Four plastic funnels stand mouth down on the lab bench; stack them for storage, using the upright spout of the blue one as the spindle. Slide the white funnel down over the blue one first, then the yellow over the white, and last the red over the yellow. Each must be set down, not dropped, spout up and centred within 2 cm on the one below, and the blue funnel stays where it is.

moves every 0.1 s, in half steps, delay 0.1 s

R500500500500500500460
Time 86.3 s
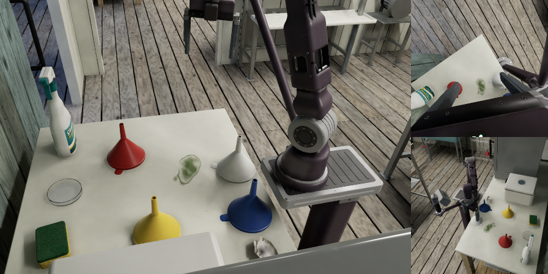C537 R507600472497600504599503488110e541529417

R506506492498498499460
R514514480493494497460
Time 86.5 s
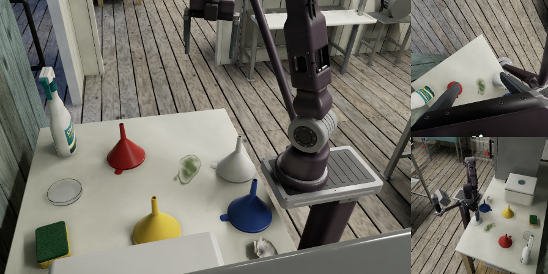C537 R507600471497600503599503489110e542528416

R526532461485490497500
R536550444476486495500
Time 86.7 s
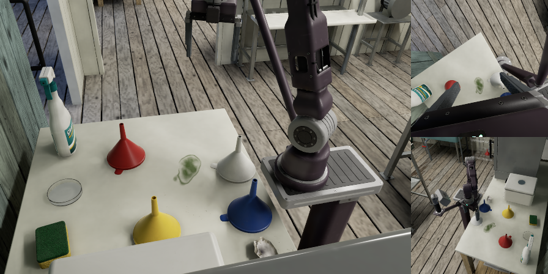C537 R508602469498600501600502491104e542528416

R543566437472482494460
R546574434470478493478
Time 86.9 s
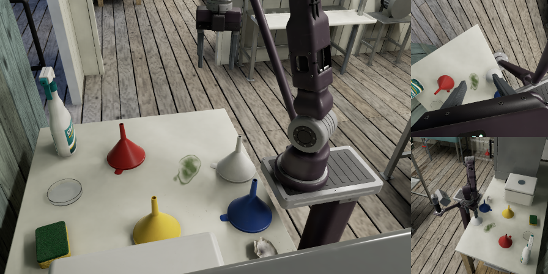C537 R513609462500599490600500498053e543528416

R546578432468478493500
R544578432468478495500
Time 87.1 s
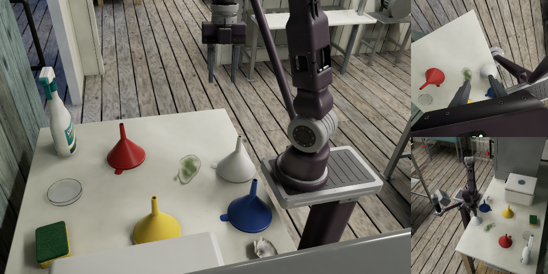C537 R518617455504598479600498506049e542529418

R542576435469480497500e471514525
R540574435469482499500
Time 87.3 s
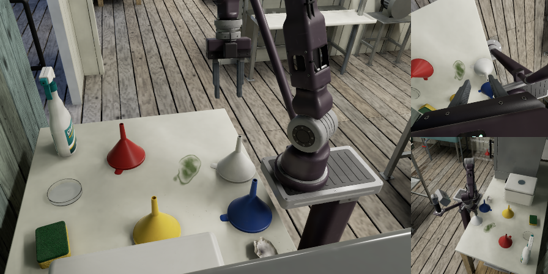C537 R522625448506595469599498513049e540530421

R532560443473484498500
R525544457481488498500
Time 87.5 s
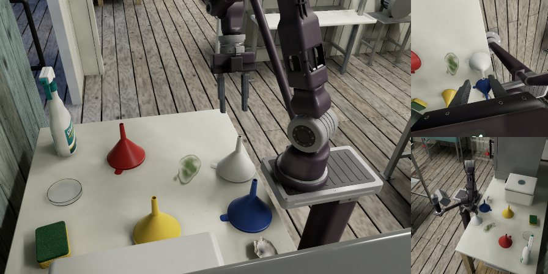C537 R525630443508592462598499518049e538531422

R513524474490492500500
R506510488
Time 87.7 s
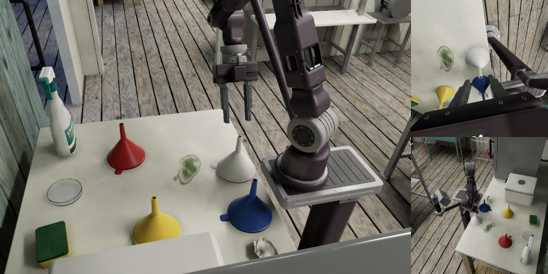C537 R527635439510589456598500522049e536533426

hold
hold
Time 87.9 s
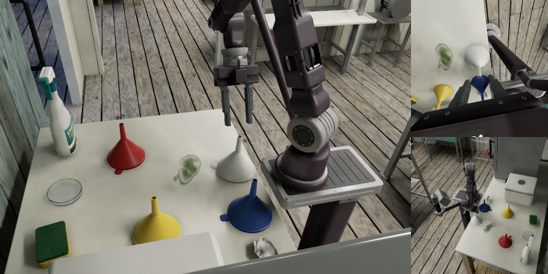C537 R527635439510589456597500523049e536533426

R501512496
R504528489
R506546480
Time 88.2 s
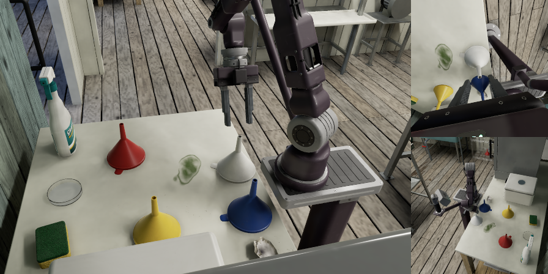C537 R528636438510589456597500523049e535533426

R507556476500500498482
R506560474
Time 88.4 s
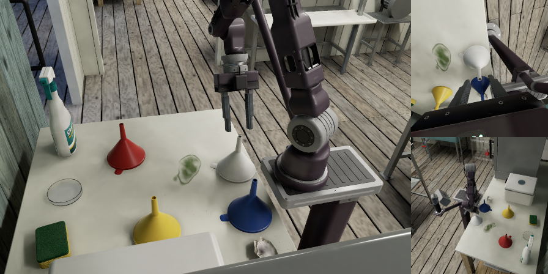C537 R528640437510589456597500522049e534534427

R505552478
R504540483
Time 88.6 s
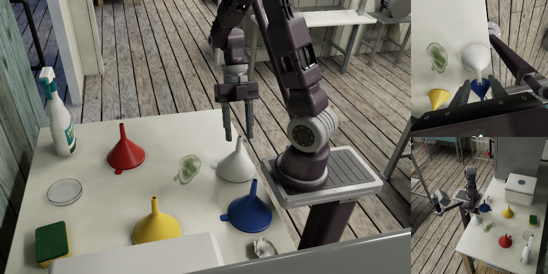C537 R529646434511589456597499523049e531536429

R504528489
hold
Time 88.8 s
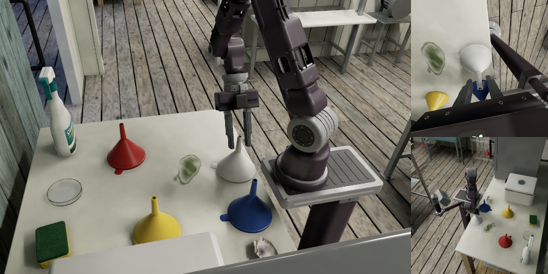C537 R529651432511589456597499523031e528538432

R501504498
hold
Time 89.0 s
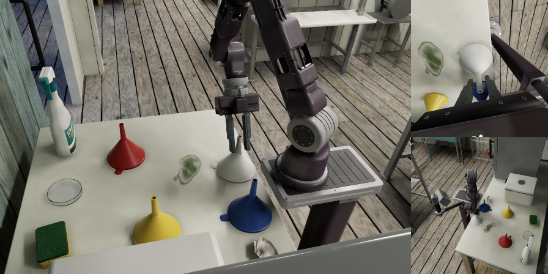C537 R529652431511589456597499523031e528538432

R500500500500502500482
hold
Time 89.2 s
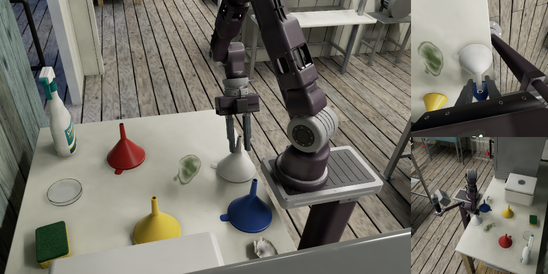C537 R529652431511589456597499522031e528538432

hold
hold
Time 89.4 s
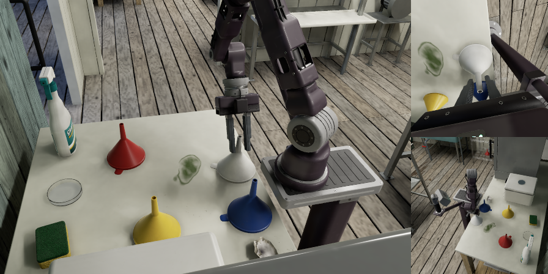C537 R529652431510589456598499522030e528538432

hold
hold
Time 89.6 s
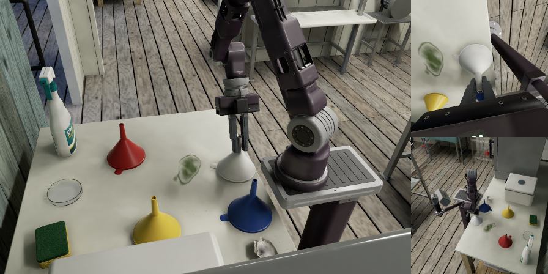C537 R529652431510589456598499522017e528538432

R500500500500500500496
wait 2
R500484500
R500464500500496502500
R500438498503486503500
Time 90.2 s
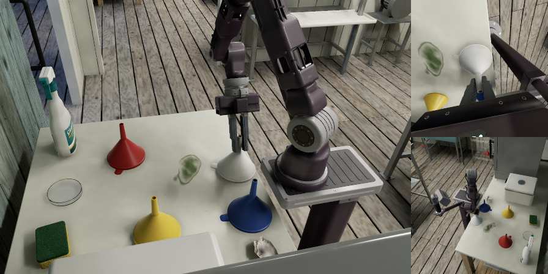C537 R529650431510589456598500522017e530536430

R501416496505474503500
R504402489505460503500
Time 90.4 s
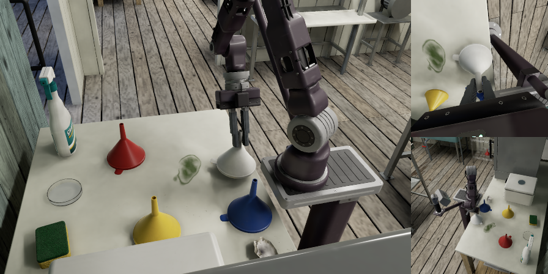C537 R529644431512590458596501527017e535532423

R503400479505452503500
R504404464504446501500
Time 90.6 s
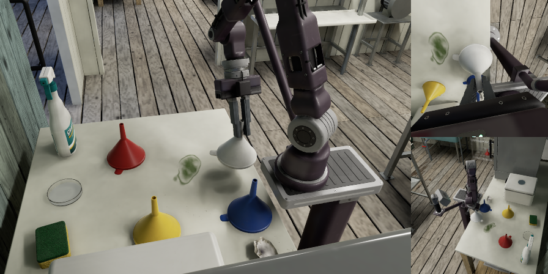C537 R530634430516591462591501541017e542528415

R502412448502444501500
R502430430500446500500
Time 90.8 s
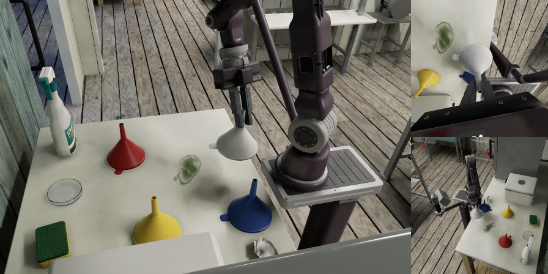C537 R530624426522592468582500557017e549526408

R502448413500446498500
R502468401497446497500
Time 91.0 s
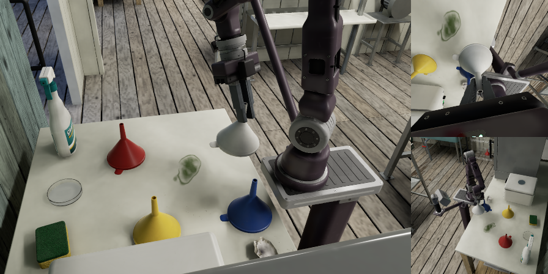C537 R530619421526592472573500568017e553525405

R502484395495446495500
R501498397494448493500
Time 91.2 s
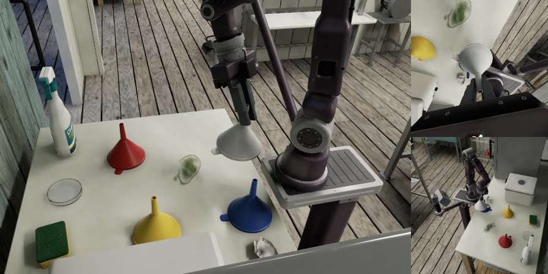C537 R530615409533592479555498583017e558524400

R502506403494450491500
R501510424492462494500
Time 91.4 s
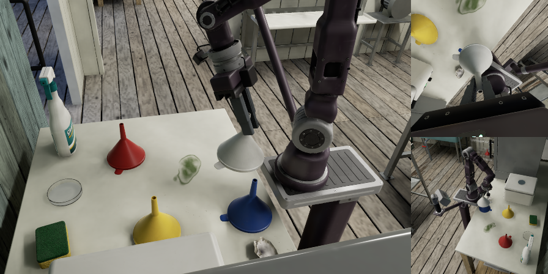C537 R530615399539591485539498592017e557524399

R502508446493474496500
R501504471
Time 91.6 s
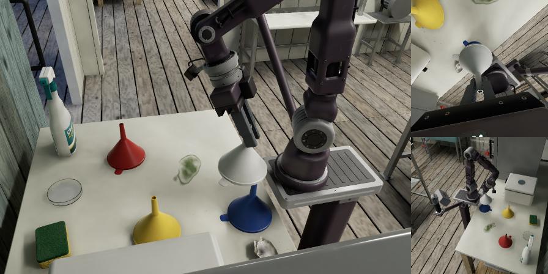C537 R530616394542590488530498596017e555524399

hold
hold
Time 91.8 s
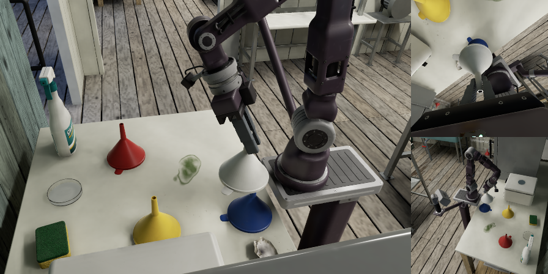C537 R530616390544589489524500597017e554525398

hold
R504518501499498504500
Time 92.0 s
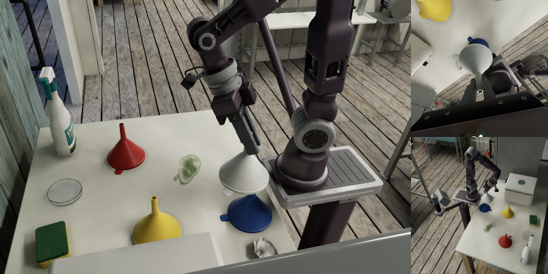C537 R530616390544589489525500597017e554525398

R509536502498498509500
R513548503497500513500
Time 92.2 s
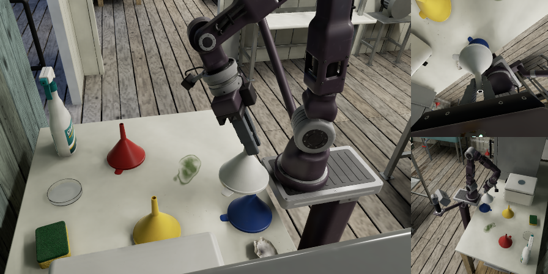C537 R531619390542590488524501597017e555525398

R515554505497500515500
R520556506498500511500
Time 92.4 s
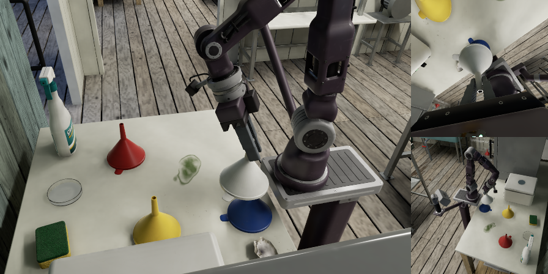C537 R532624390538591487524503597017e556524398

R522554505
R517544504500500498500
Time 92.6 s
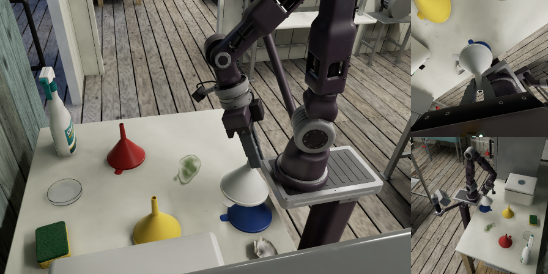C537 R534629391536592487524505597017e554525399

R511532504503500493500
R507524503504500491500
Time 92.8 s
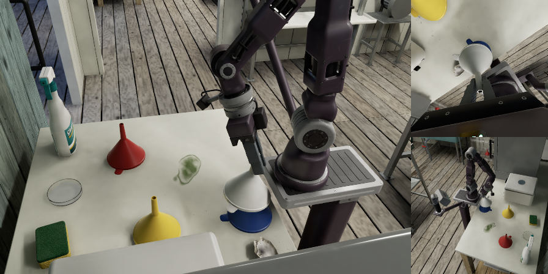C537 R536634391537592487524504597017e550525399

R504520501504500489500
R502520500502500489500
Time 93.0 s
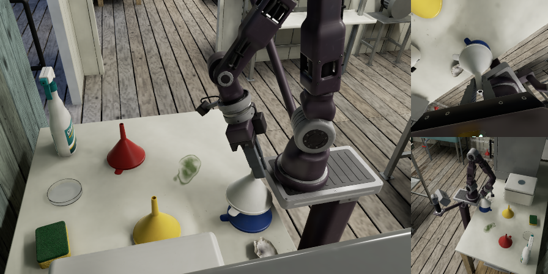C537 R536636392539591488524502597017e548525399

R502518500
R500510500501500496500
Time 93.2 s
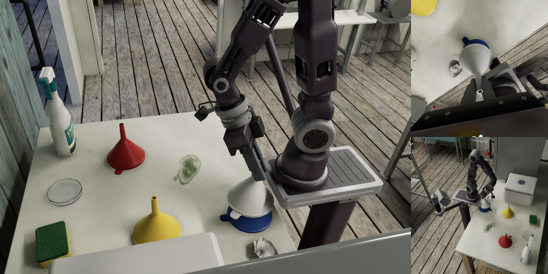C537 R537638391544589489524501597017e541527399

R500504500
R500502500500500500507
